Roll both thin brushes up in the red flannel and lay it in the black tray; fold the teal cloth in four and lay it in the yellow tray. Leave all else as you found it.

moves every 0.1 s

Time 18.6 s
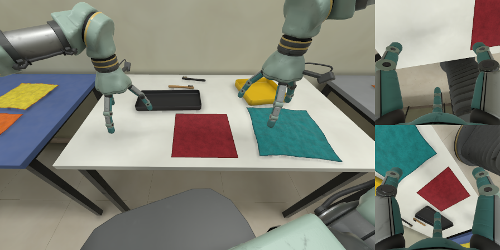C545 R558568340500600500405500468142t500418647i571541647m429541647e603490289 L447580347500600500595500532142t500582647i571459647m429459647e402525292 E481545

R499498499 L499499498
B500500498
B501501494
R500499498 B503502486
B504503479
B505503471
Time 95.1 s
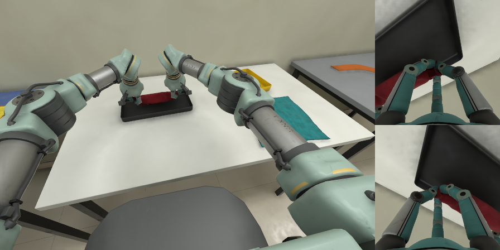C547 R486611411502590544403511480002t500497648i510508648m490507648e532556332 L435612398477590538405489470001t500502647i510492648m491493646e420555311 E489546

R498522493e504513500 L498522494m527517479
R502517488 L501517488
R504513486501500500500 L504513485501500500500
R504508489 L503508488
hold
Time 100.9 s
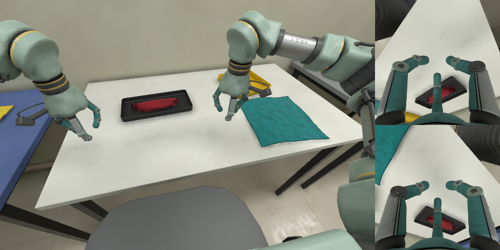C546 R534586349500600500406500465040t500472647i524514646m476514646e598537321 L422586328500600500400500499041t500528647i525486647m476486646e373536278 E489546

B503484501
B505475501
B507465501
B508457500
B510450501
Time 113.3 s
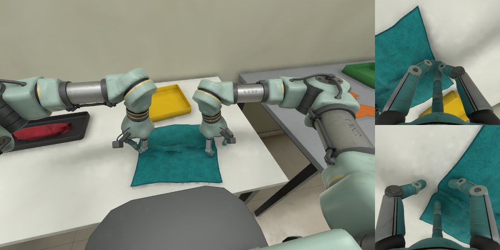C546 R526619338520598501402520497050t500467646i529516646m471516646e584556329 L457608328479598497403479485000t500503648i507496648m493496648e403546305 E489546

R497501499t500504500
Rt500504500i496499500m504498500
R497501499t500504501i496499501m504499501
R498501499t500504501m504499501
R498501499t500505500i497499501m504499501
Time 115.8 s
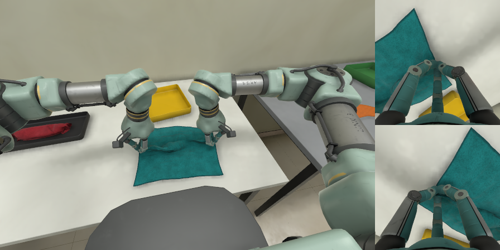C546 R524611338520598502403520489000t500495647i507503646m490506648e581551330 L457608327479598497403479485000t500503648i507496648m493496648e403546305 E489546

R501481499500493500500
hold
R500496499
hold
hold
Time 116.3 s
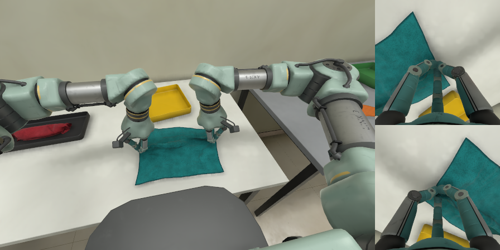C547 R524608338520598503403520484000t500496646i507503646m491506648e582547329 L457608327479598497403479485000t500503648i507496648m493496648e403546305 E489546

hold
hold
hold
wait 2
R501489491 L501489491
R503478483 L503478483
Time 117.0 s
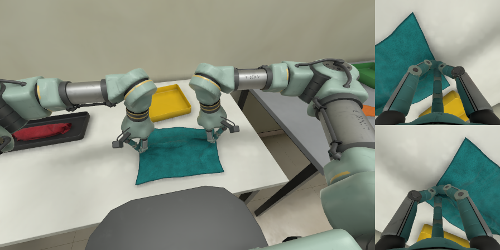C547 R524608338520598503403520484000t500496646i507503646m491506648e582547329 L457608327479598497403479485000t500503648i507496648m493496648e403546305 E489546

R504465474 L504466473
R505460468 L505460468
R505457466 L505457466
R506457466 L506457467
R505458469 L505458469
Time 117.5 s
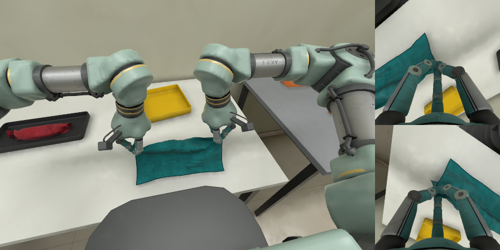C546 R526592326520598504403520484000t500496646i507503646m491506648e584538328 L459592315479598498403479485000t500503648i507496648m493496648e402536303 E489546

R504463475 L504464474
R501482492 L501482492
R497502512 L498502512
R495519528 L495519528
R493524536 L493524536
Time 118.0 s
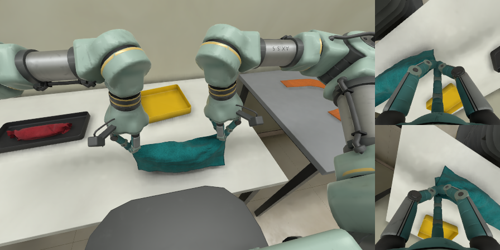C546 R526586325520598503403520484000t500496646i507503646m491506648e583534327 L459586314479598497403479485000t500503648i507496648m493496648e402532303 E489546

R493525539 L492525539
R493524540 L492524540
R493525540 L493526540
R493527540 L493527539
R493528536 L493527537
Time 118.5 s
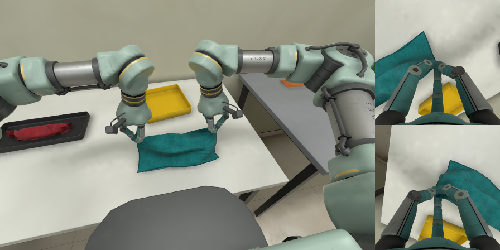C546 R523597342520598503403520484000t500496646i507503646m491506648e580539329 L456597331479598496403479485000t500503648i507496648m493496648e404538304 E489546

R494527532 L494527533
R495527528 L495527529
R495527526 L495528526
R495528526 L495528525
R495528525 L495529524
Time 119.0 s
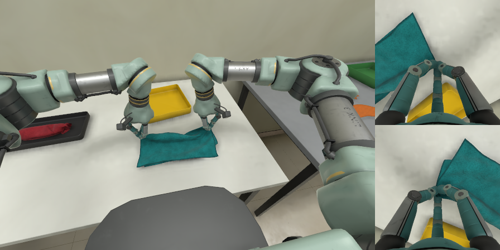C547 R521610355520598503403520484000t500496646i507503646m491506648e576547331 L454610344479598496403479485000t500503648i507496648m493496648e407546307 E489546

R496527523 L496527523
R496524520 L496524520
R498515512 L497515513
R499506505
hold
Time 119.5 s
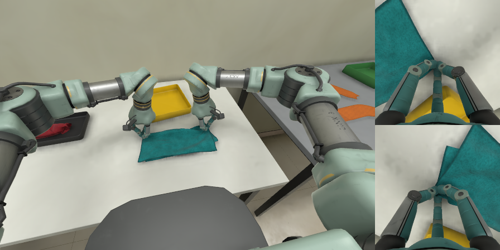C547 R520619363520598503403520484000t500496646i507503646m491506648e572552332 L452619352479598497403479485000t500503648i507496648m493496648e411552308 E489546

R500499499
hold
hold
R499496502500498500500 L500497499500498500500
R499493505500497500500 L500496499500497500500
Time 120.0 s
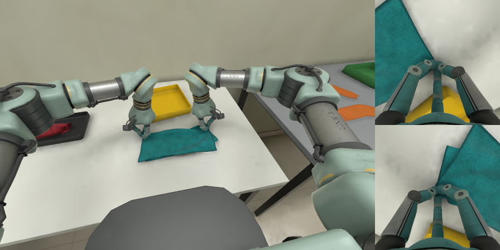C547 R520618363520598503404520483000t500496646i507503646m491506648e572552332 L452619352479598497403479484000t500503648i507496648m493496648e411552308 E489546

R498490510500495500500 L500494499500495500500
R497490513501494500500 L500494499500494500500
R495492516501493500500 L500495499500493500500
R495496517501492500500 L500497499500492500500
R495502517500492500500 L500500499500492500500
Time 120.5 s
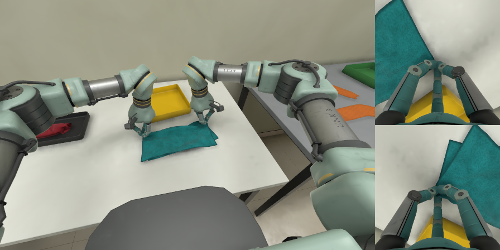C547 R518616370520598506406520474000t500496646i507503646m491506648e569550333 L453617352480598495405479475000t500503648i507496648m493496648e412551309 E489546

R495506515500492500500t500523484 L500502499500492500500
R496507511500494500500 L500503499500494500500
R497506507 L500503498500496500500
R498503503501498500500
hold
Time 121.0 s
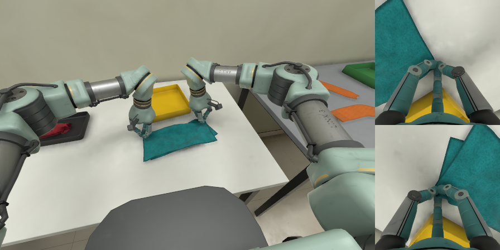C547 R517619374519598507408520468000t500496646i507503646m491506648e565551333 L453619352480598493407479469000t500503648i507496648m493496649e412553309 E489546

hold
hold
R502488496 L501488496
R503476492 L502476492
R504465488 L504464488
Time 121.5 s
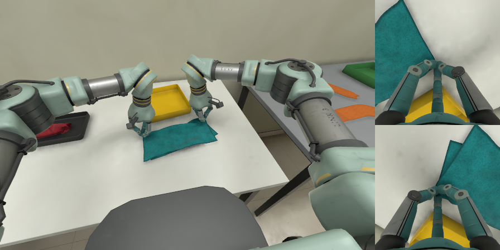C547 R517614373519598507408521467000t500496646i507503646m491506648e566549333 L453615350480598493407479469000t500503648i507496648m493496649e412551308 E489546

R505461484 L505461484
R506460480 L506460480
R508460477 L508460477
R510460471 L510460471
R512461465 L512461466
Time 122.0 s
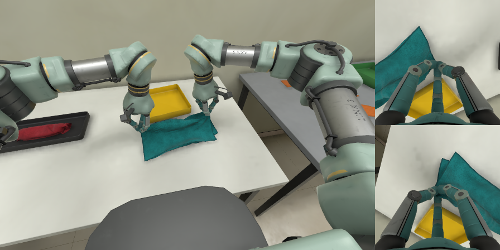C547 R520598364519598508408521467000t500496646i507503646m491506648e573539331 L456598341480598493407479469000t500503648i507496648m493496649e409540307 E489546

R514462461 L513462461
R515464458 L514464458
R515468456 L515469456
R516473453 L516474453
R517480451 L517481451
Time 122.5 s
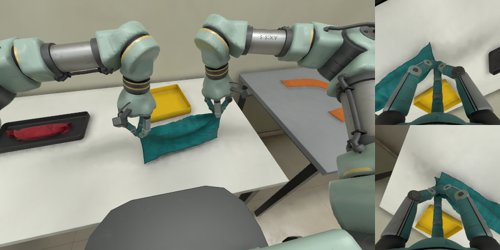C546 R527585346519598508408521467000t500496646i507503646m491506648e583530326 L462585323480598494407479469000t500503648i507496648m493496649e408532305 E489546

R518486449 L518486449e507504504
R518490448 L519490447
R518492448 L518492448
R516493454 L515493454
R513494462 L512495462
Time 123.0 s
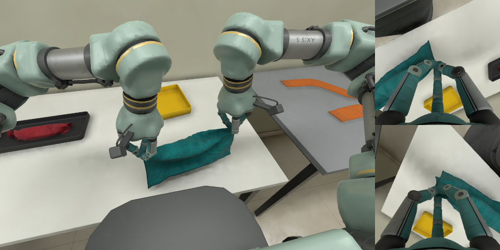C546 R534581325519598508408521467000t500496646i507503646m491506648e592528322 L470581303480598494407479469000t500503648i507496648m493496649e412533307 E489546

R507496476 L507496476
L503498488
R500499496
R499499499499500499500
hold
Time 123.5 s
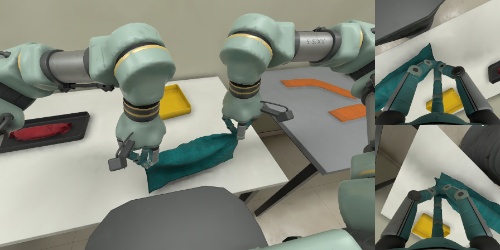C546 R536580321519598507408521467000t500496646i507503646m491506648e594528321 L471581298480598493407479469000t500503648i507496648m493496649e415534308 E489546

hold
hold
hold
hold
hold
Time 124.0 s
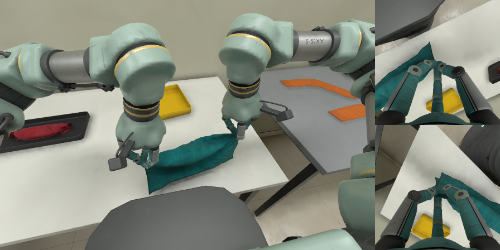C546 R536580321520598507408521467000t500496646i507503646m491506648e593528321 L471581298480598493407479469000t500503648i507496648m493496649e415535308 E489546

hold
hold
hold
hold
hold
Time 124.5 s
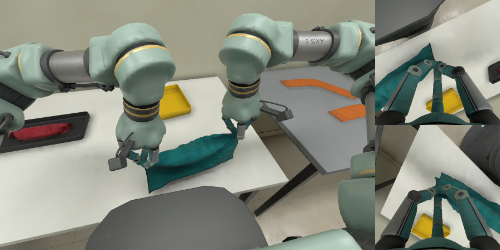C546 R536580321520598507408521467000t500496646i507503646m491506648e593528321 L471581298480598493407479469000t500503648i507496648m493496649e414535308 E489546

hold
hold
hold
hold
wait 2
R497507505 L497507505
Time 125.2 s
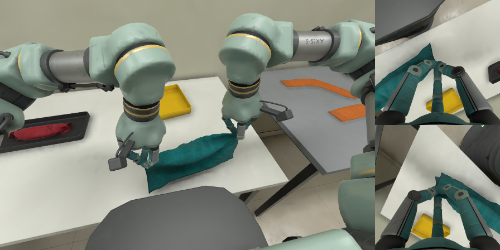C546 R536580321520598507408521467000t500496646i507503646m491506648e593528321 L471581298480598493407479469000t500503648i507496648m493496649e414535308 E489546

R494515512 L495516512
R492523520 L492524520
R490525524 L490525524
R489526528499500500500 L489525528
R488525530 L488525530499500499500
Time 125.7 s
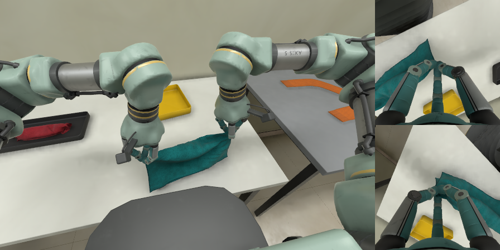C546 R533589329520598506408521467000t500496646i507503646m491506648e591534324 L468589307480598493407479469000t500503648i507496648m493496649e411539308 E489546

R487525532498500499500 L487525532498500499500
R487524534498500499500 L487525534497500499500
R486524535498500499500 L486524535498500499500
R487523535498500499500 L486524535498500499500
R487522532 L487522533499500499500
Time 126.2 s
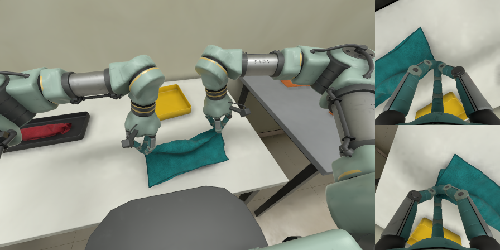C546 R527600344521598503408521467000t500496646i507503646m491506648e584540328 L463601321482598489407479469000t500503648i507496648m493496649e407544307 E489546

R488521530499500500500 L488521530499500499500
R489519529499500500500 L489519529499500499500
R489518529499500500500 L490519528499500499500
R489518529499500499500 L490518529499500500500
R489519529499500499500 L489519529499500500500
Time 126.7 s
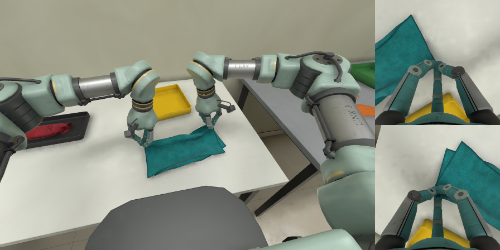C547 R523609357522598500408521466000t500496646i507503646m491506648e575545331 L459610335483598486407479470000t500503648i507496648m493496649e408549307 E489546

R489518529499500499500 L489518529499500499500
R489518528498500500500 L489518528499500499500
R490516527 L490517526499500499500
R491515523499499500500 L491515523
R494509515 L493510515499500500500
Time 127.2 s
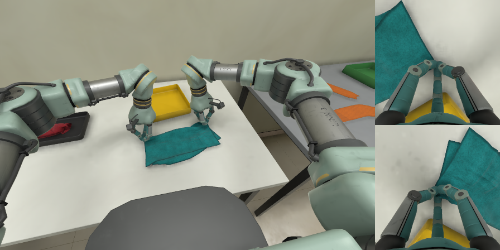C547 R519618369522597497408520466000t500496646i507503646m491506648e564549334 L454618347484597484407479470000t500503648i507496648m493496649e412552309 E489546

hold
hold
hold
L500498499501500500500
hold
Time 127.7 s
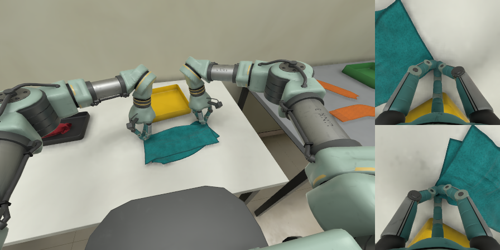C547 R518619371523597497409520465000t500496646i507503646m491506648e562550334 L453619349484597483407479471000t500503648i507496648m493496649e413553309 E489546

R501493497 L501492497
R502482494501500500500 L502482493501500500500
R504470490502501500500 L504470489502500501500
R504463487502501501500 L505463486
R505460483502500501500 L506460483502500501500
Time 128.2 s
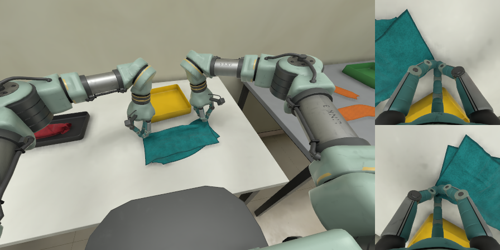C547 R519611369522597499408521466000t500496646i507503646m491506648e566545333 L455611346483597485407479470000t500503648i507496648m493496649e412548308 E489546

R506459480502500501500 L506460481502500501500
R508459475503500501500 L508460476502500501500
R511459470 L510459470503500501500
R513459465503500501500 L512458465
R514460462 L513460461503500501500
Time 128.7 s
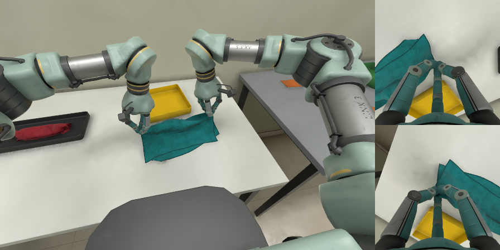C547 R522594359521598503408521467000t500496646i507503646m491506648e575534330 L458595336482598489407479470000t500503648i507496648m493496649e409537306 E489546

R514464458502500501500 L514464459
R515469455502500500500 L516469455502500501500
R516475453 L516475452
R517482450501500500500 L518482450501500500500e505499502
R518487448 L518487448e508506505
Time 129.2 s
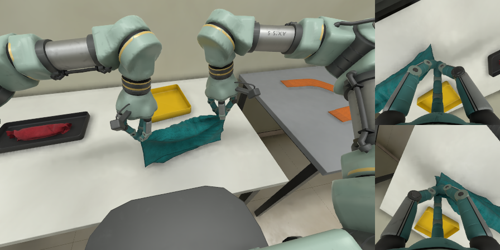C546 R529582340520598506408521467000t500496646i507503646m491506648e586527324 L465582318481598492407479469000t500503648i507496648m493496649e408530305 E489546

R518490448 L518491448501500500500
R517492451500500500500 L516493451
R515494457 L514494457
R511496468500500500500 L510495469
L505497482
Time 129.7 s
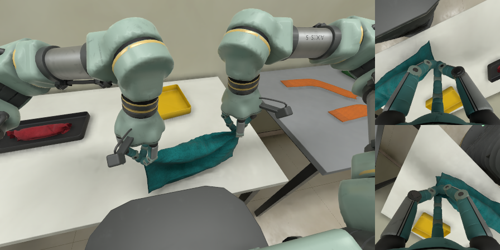C546 R536579321519598507408521467000t500496646i507503646m491506648e593527321 L471579298480598494407479469000t500503648i507496648m493496649e414533308 E489546

R501498493
hold
hold
hold
L500499498
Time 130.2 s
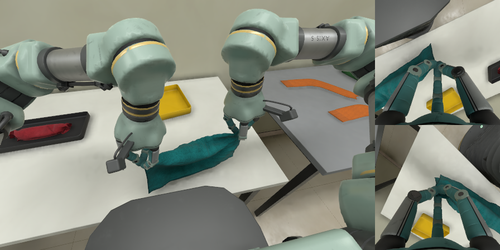C546 R536579319520598507408521467000t500496646i507503646m491506648e594527320 L472579297480598493407479469000t500503648i507496648m493496649e415534308 E489546

hold
hold
R498498499
hold
hold
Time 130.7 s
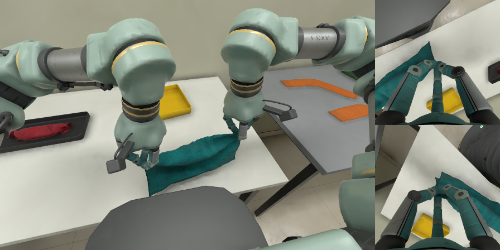C546 R536579319520598507408521467000t500496646i507503646m491506648e594527320 L472579297480598493407479469000t500503648i507496648m493496649e415534308 E489546

hold
R500499498
hold
hold
hold
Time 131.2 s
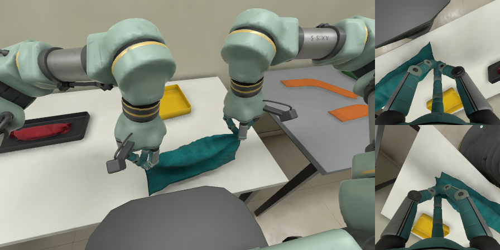C546 R536579319520598507408521467000t500496646i507503646m491506648e594527320 L472579297480598493407479469000t500503648i507496648m493496649e415534308 E489546

hold
hold
hold
hold
hold
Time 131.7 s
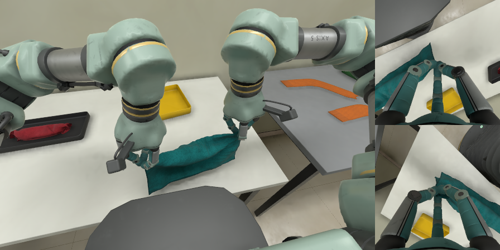C546 R536579319520598507408521467000t500496646i507503646m491506648e594527320 L472579297480598493407479469000t500503648i507496648m493496649e415534308 E489546

hold
hold
hold
hold
hold
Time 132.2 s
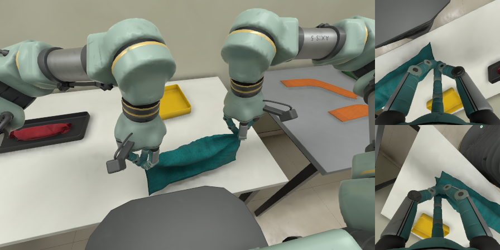C546 R536579319520598507408521467000t500496646i507503646m491506648e594527320 L472579297480598493407479469000t500503648i507496648m493496649e415534308 E489546

hold
hold
hold
hold
hold
hold
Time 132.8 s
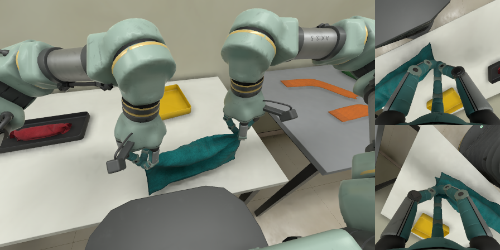C546 R536579319520598507408521467000t500496646i507503646m491506648e594527320 L472579297480598493407479469000t500503648i507496648m493496649e415534308 E489546

hold
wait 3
B497500500
B486500500
B469500500
B453500500
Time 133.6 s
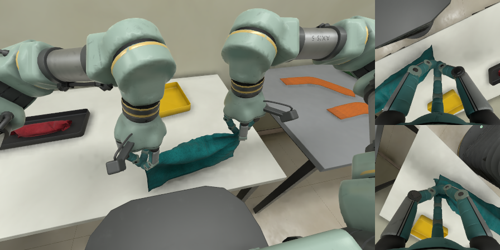C547 R536579318520598506408521467000t500496646i507503646m491506648e594527319 L472579295481598492407479469000t500503648i507496648m493496649e415534308 E489546

B444500500
B442499500
B446499500
B458499500
B475500500
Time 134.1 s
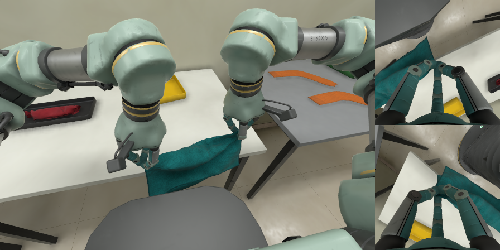C546 R536579320519598507408521467000t500496646i507503646m491506648e593527324 L471579298480598494407479469000t500503648i507496648m493496649e414534312 E489546

hold
hold
hold
hold
hold
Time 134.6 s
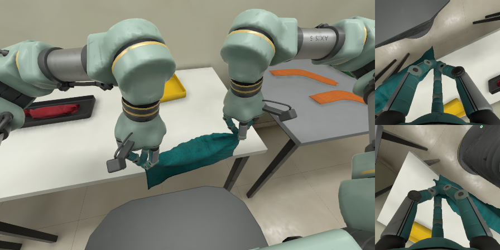C547 R536579319520598506408521467000t500496646i507503646m491506648e594527319 L472579297481598493407479469000t500503648i507496648m493496649e415534307 E489546

hold
hold
hold
hold
hold
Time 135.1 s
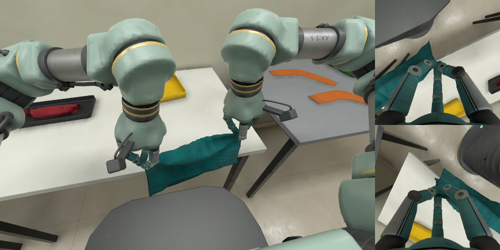C546 R536579319520598507408521467000t500496646i507503646m491506648e594527320 L472579297480598493407479469000t500503648i507496648m493496649e415534308 E489546

hold
hold
hold
hold
hold
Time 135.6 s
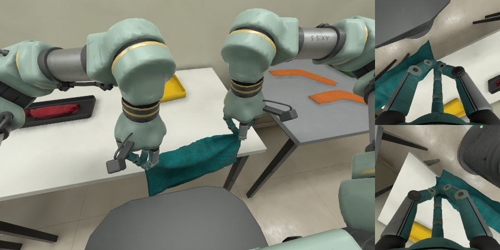C546 R536579319520598507408521467000t500496646i507503646m491506648e594527320 L472579297480598493407479469000t500503648i507496648m493496649e415534308 E489546

hold
hold
hold
hold
hold
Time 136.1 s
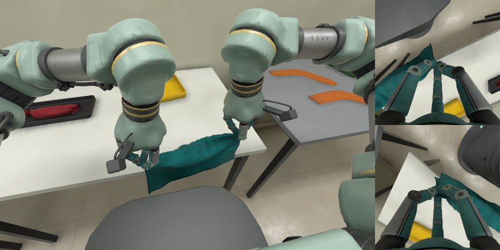C546 R536579319520598507408521467000t500496646i507503646m491506648e594527320 L472579297480598493407479469000t500503648i507496648m493496649e415534308 E489546

hold
hold
hold
hold
hold
